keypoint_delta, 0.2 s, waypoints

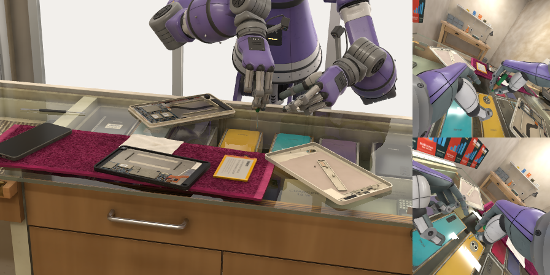R 119 478 1315, -6 99 -14, 13 -13 -98, 3, tips 15 37 124, 24 55 126, 6 56 125, -10 41 62. L 181 481 1338, -89 45 2, 3 2 100, 47, tips 15 -4 123, 15 -90 124, 6 -44 74, -10 -40 66. Camera 538, 1 39 92, 100 -2 0

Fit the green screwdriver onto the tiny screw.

R424461528498499503482500513t501506499i499497499m500497499r500501497 L494497503501507489503505498t500500500i500500500m500500500r500500500
